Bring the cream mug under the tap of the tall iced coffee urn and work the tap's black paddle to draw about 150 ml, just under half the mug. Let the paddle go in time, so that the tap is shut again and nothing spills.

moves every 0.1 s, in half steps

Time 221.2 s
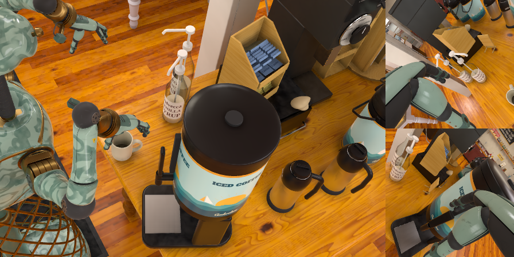C555 R490733399500600500585500552080t513490603i518589604m503590605e466733355 L458733475500600500415500448080t513510603i518411604m503411605e399719492

R496500501 L496502501
R496504501 L496506501
R496514501e502518498 L496516501e509514495
R496528501e502532500 L496528501e509530495
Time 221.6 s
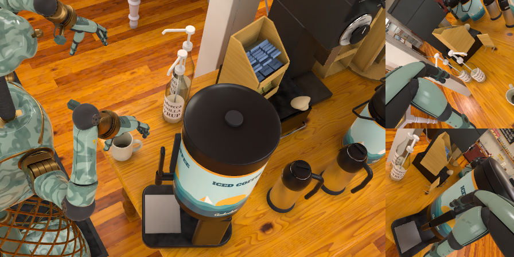C555 R489735399500600500585500552080t513490603i518589604m503590605e466735354 L458735475499600500415500448080t513510603i518411604m503411605e399720492

R496540501e504544501 L496540501e507540495
R496550501e505550497 L496550501e504544499
R496552501e505552495 L496554501e506544501
R496546499e503548496 L496546501e506542499
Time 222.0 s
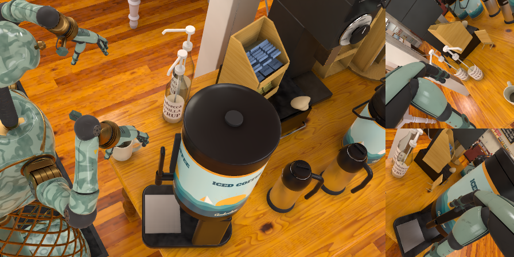C555 R490746399500600500585500552080t513490603i518589604m503590605e466745354 L458746475499600500415500448080t513510603i518411604m503411605e399729493

R496542499e502546498 L496544499e507540497
R494542501e502544498 L494544499e507540497
R496540501e502542500 L494540501e508540497
R496538501e504542501 L496538501e509540495
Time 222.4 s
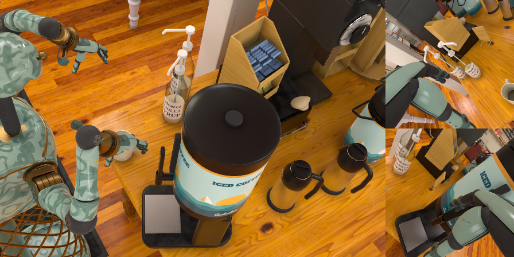C555 R489754398500600500585500552080t513490603i518589604m503590605e466754353 L458754475499600500415500448080t513510603i518411604m503411605e399738493

R496540501e504542501 L498540502e507540495
R496540501e502542500 L496540501e507540495
R496540501e502542500 L496540501e507540495
R496536501e502542502 L496540499e507540495
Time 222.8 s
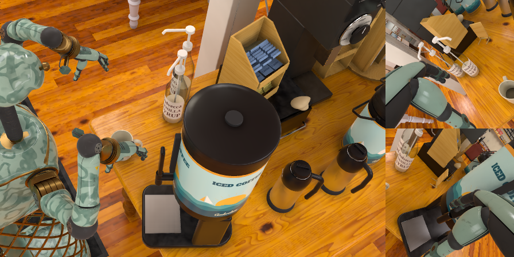C555 R489764399500600500585500552080t513490603i518589604m503590605e466763354 L458764475499600500415500448080t513510603i518411604m503411605e399747493

R496528501e501536506 L496532499e510538489
R496516501e501524506 L496518501e510526489
hold
hold
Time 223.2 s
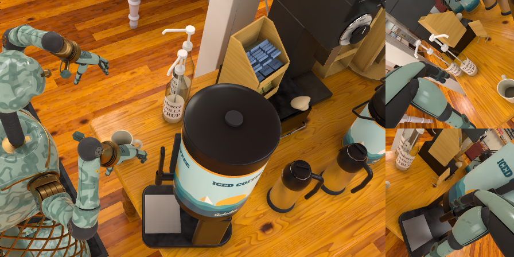C555 R489767399500600500585500552080t513490603i518589604m503590605e466767355 L458767475499600500415500448080t513510603i518411604m503411605e399753492

hold
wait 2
Lt500503499i500496498m500498499
Lt500510495i500489494m500493496
Lt498515491i500484490m500485491
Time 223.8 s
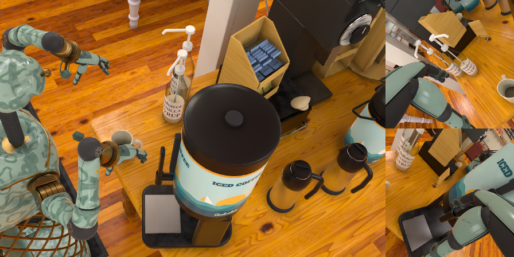C555 R489767399500600500585500552080t513490603i518589604m503590605e466767355 L458767475499600500415500448080t513513602i518409603m503408604e399752492

Lt500517487i500482488m500484489
Lt500512490i500486490m500489492
Lt500507493i500490492m500491493
Lt501503497i500493494
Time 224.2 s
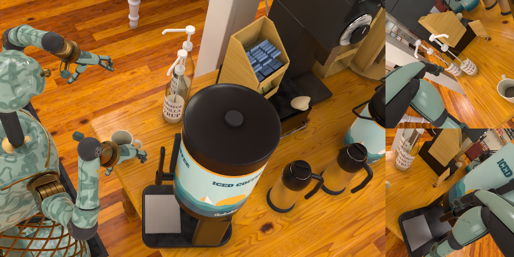C555 R489767399500600500585500552080t513490603i518589604m503590605e466767355 L458767475499600500415500448080t512530590i518394595m503393594e399752492

Li500495494
hold
L502506500496500497500t500496504i500508504m500505504
L516520502491498493500i500509506
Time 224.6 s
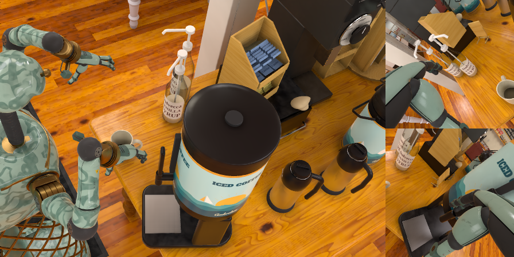C555 R489767399500600500585500552080t513490603i518589604m503590605e466767355 L459768474501600498415500448080t513529591i517393593m503391593e399753492

L534536505486496488500t500496504m500505504
L551552507478496483500t500497502m500505504
L561562509473494478500m500504503
L563566509471494476500t500498501
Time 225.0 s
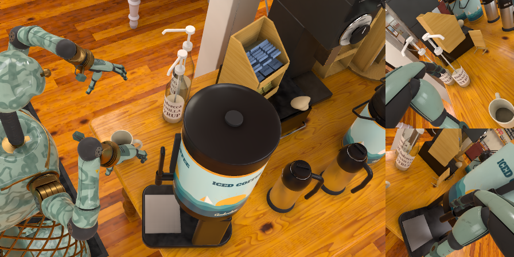C555 R489767399500600500585500552080t513490603i518589604m503590605e466767355 L470778475512598485417502445080t513526594i517399597m503397597e401757500

L563568509471494476500t500498502
L562568507473494476500t500498502
L562570507473494476500t500498502
L559572511471494476500t500499500i500503501m500502501
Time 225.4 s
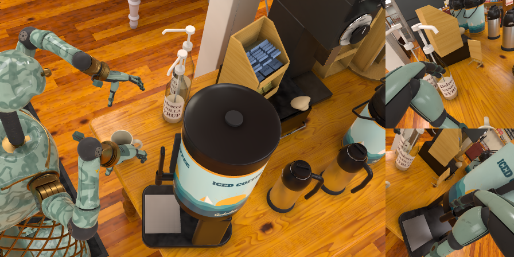C555 R489767399500600500585500552080t513490603i518589604m503590605e466767355 L487794477532588464420504440080t513523596i517399597m503398598e405765507

L555576512471494476500t500501499i501500500m500501500
L551580513473494476500t500499500
L526582516473494478500t500500501i500499499
L484580516473494478500t500499501m500499500e487572545
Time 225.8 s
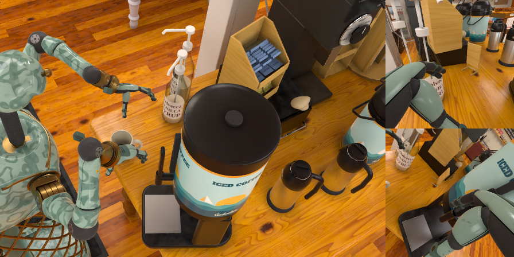C555 R490767399500600500585500552080t513490603i518589604m503590605e466767355 L496811479547572449424504436080t513522597i518399597m503399598e409776514

L445572514471494476500
R494500501 L420558511471492476500
L412552505473494478500
L419558498473494478500
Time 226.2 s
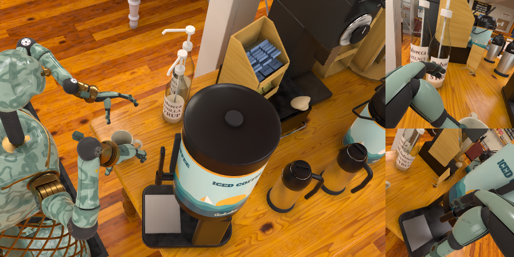C555 R489767399500600500585500552080t513490603i518589604m503590605e466767355 L480824480561550438428503431080t513522597i518399597m503398598e394795524

L434572496473494478500
L448582495473494478500
L462584495476496482500
L475570494485498490500
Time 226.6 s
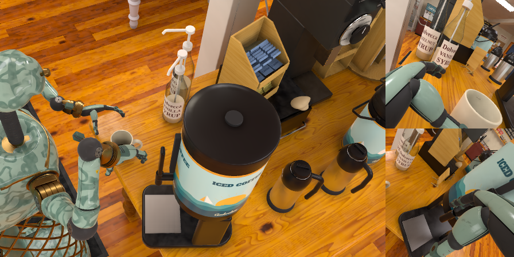C555 R489767399500600500585500552080t513490603i518589604m503590605e466768355 L471838479569529434431500428080t513522597i518399597m503398598e383814524

L484548496495500495500
L492522497498500498500
hold
hold
L498500502
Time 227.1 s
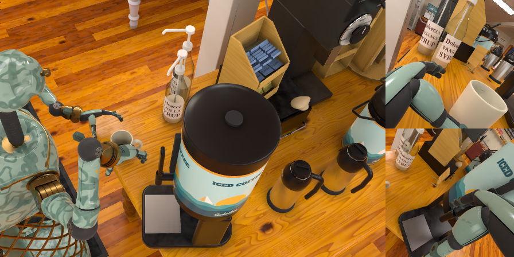C555 R490767399500600500585500552080t513490603i518589604m503590605e466768355 L469844478570526433431500428080t513522597i518399597m503398598e382818523

hold
L505504493t500496502i500503502m500505503
L522508477t500495503
L538514463i500503503m500505504
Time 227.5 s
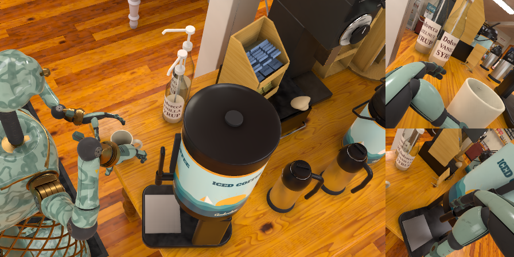C555 R489767399500600500585500552080t513490603i518589604m503590605e466767355 L473845475570526433431500428080t513519599i518402598m503402600e386819523

L545516454i500503502m500505503e575536483
L541514455i500504503m500505503
L529510468t500499501i500505503m500506503
L517508480t500498501i500505503m500505503
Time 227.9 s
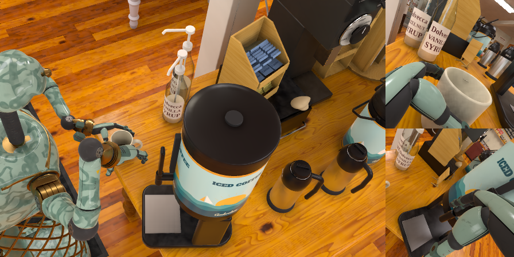C555 R490767398500600500585500552080t513490603i518589604m503590605e466767354 L482847466570526433431500428080t513517600i517406602m503408604e400826520

L505504491t500497501i500506503m500505501
L500502498t500497502i500506503m500505501
L498502500t500495502m500505500
Lt500496502i500504501m500505500
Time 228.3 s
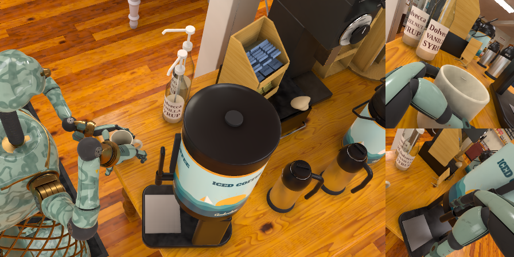C555 R489767399500600500585500552080t513490603i518589604m503590605e466767355 L482848465570526433431500428080t513512602i517412605m504414605e402826519

Lt500494502i500504501m500505500
Li500506500m500505500
Lt500501500i500506500m500505500
Li501500500m500505500
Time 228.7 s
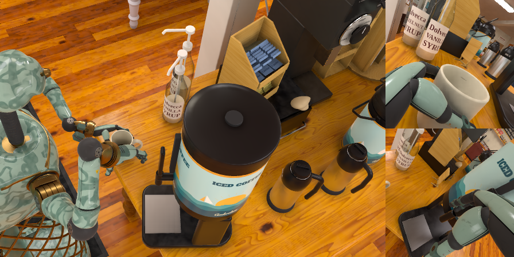C555 R489767399500600500585500552080t513490603i518589604m503590605e466767354 L482848465570526433431500428080t513511603i517418605m504419605e402827519

Lt500495501i500501500m500501500
Lt501479504i500508501m500503500
Lt501464503i499520501m500508500
Lt502456499i499526500m500514499
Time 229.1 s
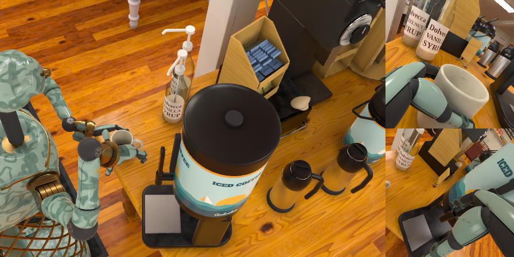C555 R489767399500600500585500552080t513490603i518589604m503590605e466767355 L482848465570526433431500428072t513504605i517419605m504419605e402826519

Lt501460499i499527500m500515499
L498498502t502461497i500528499m500517498
L498492500
L498480500
L499464496
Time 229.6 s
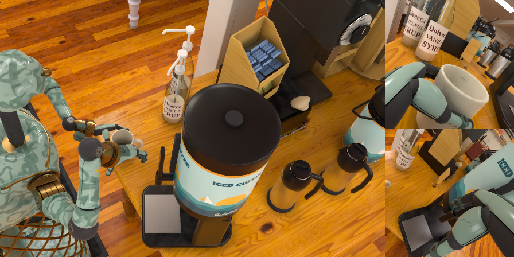C555 R490767399500600500585500552080t513490603i518589604m503590605e466767355 L483846465570526433431500428070t512503604i518420605m503420605e402825519

L499452492
L500446488
L499456490
L499478496
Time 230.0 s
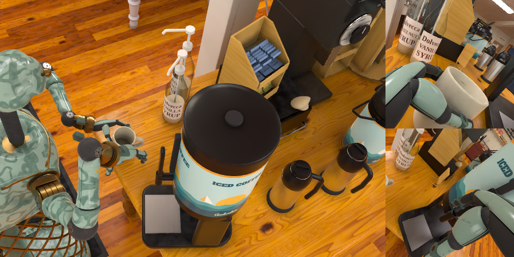C555 R489767399500600500585500552080t513490603i518589604m503590605e466767354 L483837463570526433431500428070t512503604i518420605m503420605e406820520

L496494499
hold
hold
hold
hold
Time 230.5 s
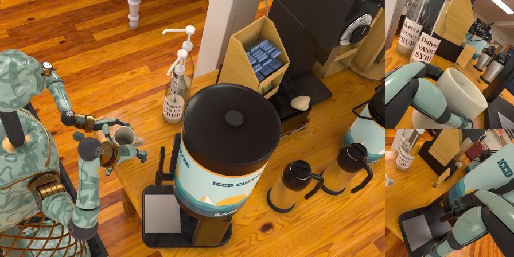C555 R489767399500600500585500552080t513490603i518589604m503590605e466767354 L483835463570526433431500428070t512503604i518420605m503420605e406820520

L494500499
hold
hold
hold
R495498495506502501500 L506500485498504498500t504462498i499527499m501516499
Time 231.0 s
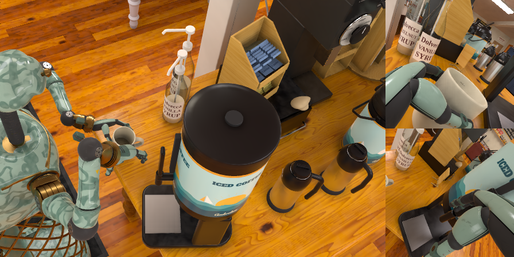C555 R490767399500600500585500552080t513490603i518589604m503590605e466767354 L483835463570526433431500428070t512503604i518420605m503420605e406820520

R496498487514506502500 L517500464497510495500
R499496480524508503500 L530498444495516495500e551518469
R499496476529510506500 L541496427493518495500
R498496473533512509500 L544496421491520495500
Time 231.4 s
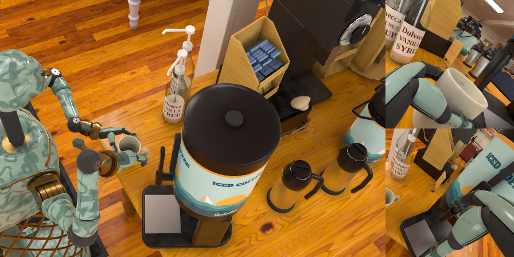C555 R490766395497599516588495547080t513490603i518589604m503590605e466772350 L490835451563521426424499435070t512504604i518420605m503420605e415823514

R498494473533512507500 L544496421491522495500
R498494475531512507500 L541496423491522495500
R495494477529512506500 L541496425491520493500
R497494477531512507500 L543498425491520493500
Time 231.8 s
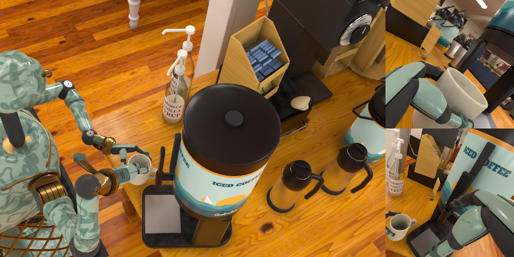C555 R490765390495591540593489536080t513490603i518589604m503590605e467779346 L500834433551513415414499448070t512504604i518420605m503420605e427825504

R501494476531512507500 L543498423491522495500
R503492476531512507500 L544496421493520495500
R503492478531512507500e511534494 L543496423493518495500
R507492481531510507500 L538500433
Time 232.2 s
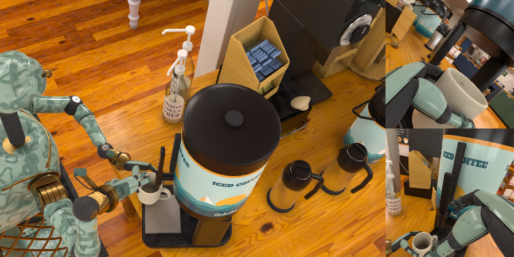C555 R492763385495578562596487525080t513490603i518589604m503590605e468786344 L510834416538506408407500462070t512504604i518420605m503420605e436828488

R508492485531510509500 L528502445498504500500
R510492489533512507500 L518506462
R513492494531512507500 L512514475
R514494498531512507500 L506516487
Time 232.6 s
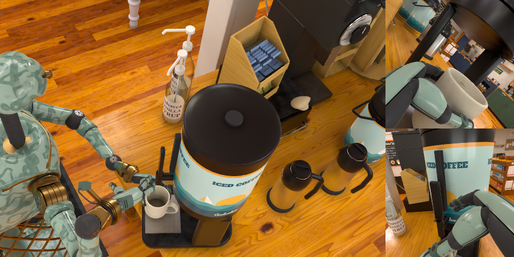C555 R495761382496563578598487515080t513490603i518589604m503590605e467791342 L516835406536505407407500464070t512504604i518420605m503420605e438830476

R516494502531512507500 L499516494
R516494504531512507500 L496512497
R515496508533512507500 L496508499t505462498
R515498510533512507500 L494504499
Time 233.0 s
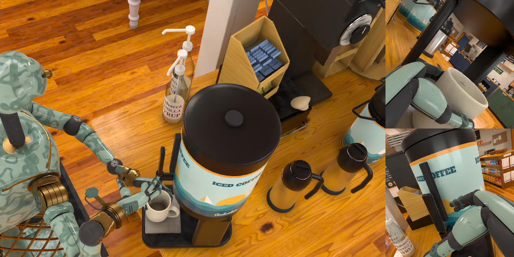C555 R499759383501542591600491503080t513490603i518589604m503590605e467798340 L517839405536505407407500464070t513504604i518420605m504420605e437833473

R515498510531512507500e485534490 Le500502484
R516500512531512507500
R516500512531510507500
R512498514525508506500
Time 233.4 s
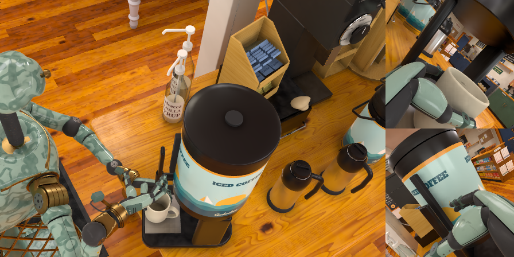C555 R504757386509516598600497492080t513490603i518589604m503590605e463805338 L516839404536505407407500464070t516504605i519421605m504421605e437833472

R510498514516506504500 Lt500462498m499515499
R505500509508504501500
hold
hold
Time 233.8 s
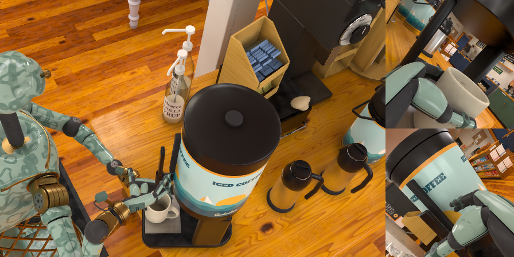C555 R506757387512509599599500488080t513490603i518589604m503590605e463807337 L516839404536505407407500464070t516504605i518421605m503421605e437833472

Lt498462498m501514499
hold
hold
R495498503
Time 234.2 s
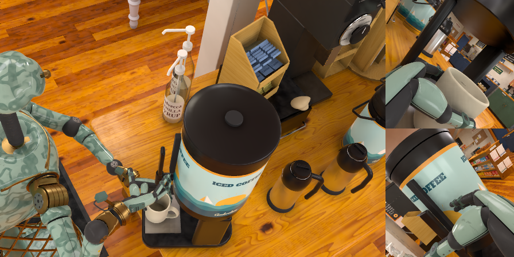C555 R506757387512509599599500488080t513490603i518589604m503590605e463807337 L516839404536505407407500464070t515504604i519421605m504421605e437833472

hold
R495500503
hold
hold
hold
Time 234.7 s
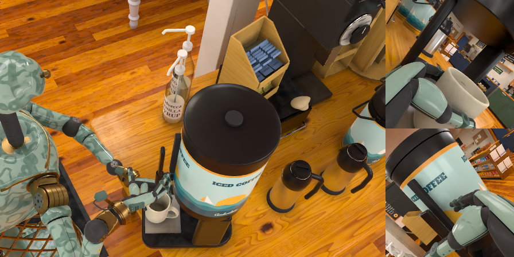C555 R506757388512509599599500488080t513490603i518589604m503590605e463806338 L516839404536505407407500464070t514504604i519421605m504421605e437833472

L496498501
Lt498462498
hold
hold
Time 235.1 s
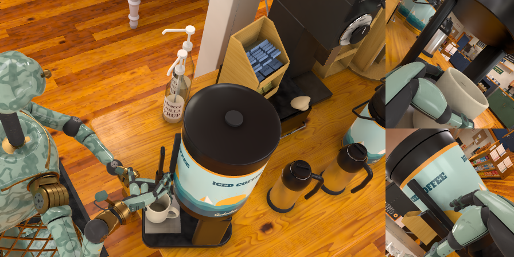C555 R506757388512509599599500488080t513490603i518589604m503590605e463806338 L517839404536505407407500464070t512504604i519421605m504421605e437833472

R495500505 Lt500477501i499516501m500509500
R497500510 Lt500496500i500503500m500502500
R496500516 Lt500501500i500499500m500499500
R495500518 Lt500502500i500498500m500498500
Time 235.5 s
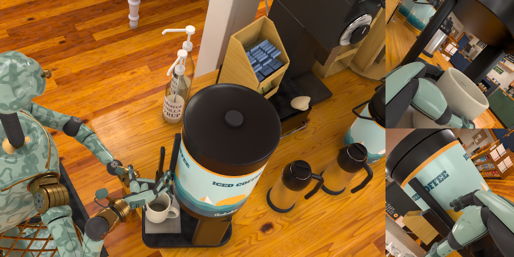C555 R506757390512509599599500488080t513490603i518589604m503590605e463806338 L517839404536505407407500464075t513507604i519419605m504419605e437833472

R495500518 Lt500502500i500496500m500496500
R495498518 L493498503t500504499i499495500m500492500
R495498518 L492500511t500513494i499486494m500485495
R497500518 L489500523t500518490i499482490m499480491
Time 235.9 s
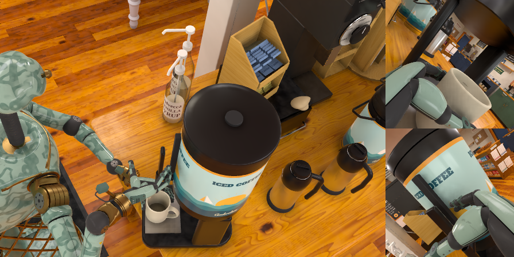C555 R506757393512509599599500488080t513490603i518589604m503590605e464805338 L517839405536505407407500464080t513512603i518412605m504411605e437833473

R497500518 L480496538t501514492
R495500518 L474490551t499507495i500490494m499491494
R493500519 L471480558508500501500t500502498
R493500517 L471470560516500504500i500498499
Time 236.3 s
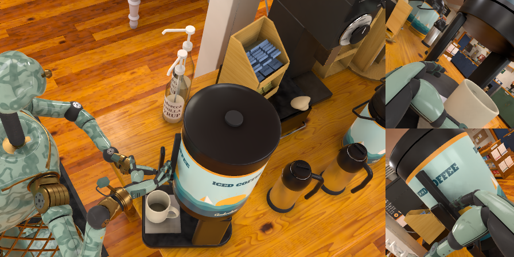C555 R506757397512509599599500488080t513490603i518589604m503590605e464804338 L512836417536509407407500463080t513525595i518397596m503396596e436830486

R496500516 L475460549523500509500
R496500516 L481452532529502512500
R494500513 L487446518532500513500
R494500511 L490442513533500511500
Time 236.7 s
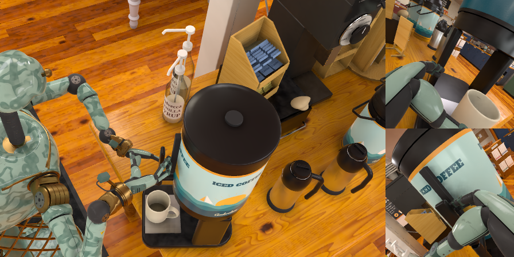C555 R506757400512509599599500488080t513490603i518589604m503590605e465804338 L509827424535532412407500463080t513525594i518396595m503396596e438804496

R495500509 L489440508533500511500
R495500507 L489438506532500513500
R495500505 L491438507534500513500
L491440507532500513500
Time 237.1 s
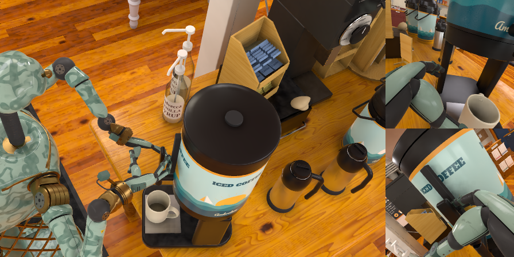C555 R506757401512509599599500488080t513490603i518590604m503590605e465803339 L507815425530557423407500464080t513525594i518396595m503396596e433772485

L491448507527500510500
L493458507519500507500
L495476505
L495492503504500501500
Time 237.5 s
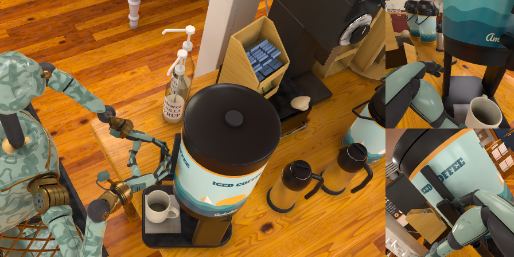C555 R506757401512509599599500488080t513490603i518590604m503590605e465803339 L507807426527566430407500464080t513525594i518396595m503396596e424759467

hold
hold
Ri500499501
R494498501
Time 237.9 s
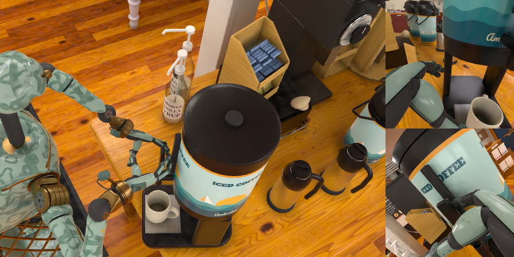C555 R506757402512509599599500488080t513490603i518590604m503590605e465803339 L507807426527567431407500464080t513525594i518396595m503396596e424758466

R489498506
R481500517i500499500
R467502519
R448504513
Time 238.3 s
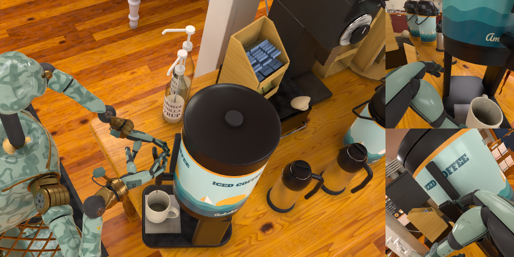C555 R502757404512509599599500488080t513490603i518587605m503590605e465802339 L507807426527567431407500464080t513525594i518396595m503396596e424758466

R441508506i500502500
R447512502
R461510502i500502499
hold
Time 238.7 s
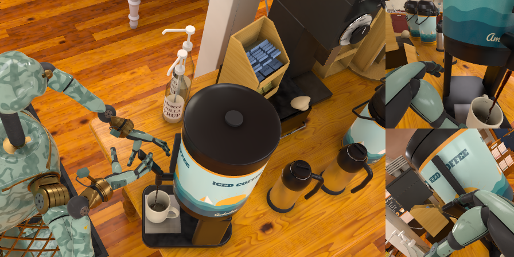C555 R493760404512509599599500488080t513490603i518591603m503590605e464805338 L507807426527567431407500464080t513525594i518396595m503396596e424758466

hold
R494500501i500498501
hold
Ri500497501m500498500
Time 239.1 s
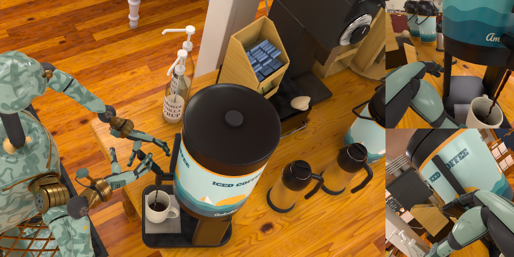C555 R493760404512509599599500488080t513490603i518592603m504591605e464805338 L507807426527567431407500464080t513525594i518396595m503396596e424758466

Ri500496502 L493502503
Ri500496502
hold
Ri500496502
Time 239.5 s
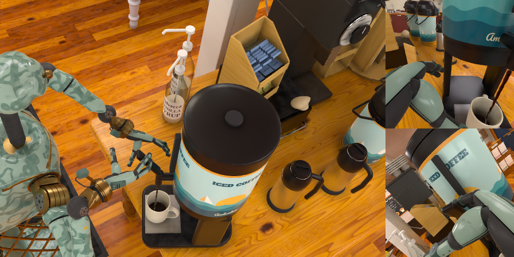C555 R493760403512509599599500488080t513490603i518590604m504589605e464805338 L507808426527567431407500464080t513525594i518396595m503396596e424758466

hold
Ri499497501
Rm500500501
hold
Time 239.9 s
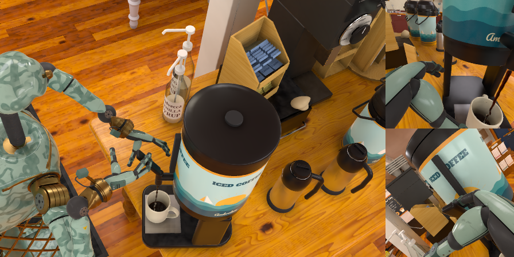C555 R493760404512509599599500488080t513489603i517590604m504590605e464805338 L507807426527567431407500464080t513525594i518396595m503396596e424758466

hold
hold
Ri500496501m500500499
hold
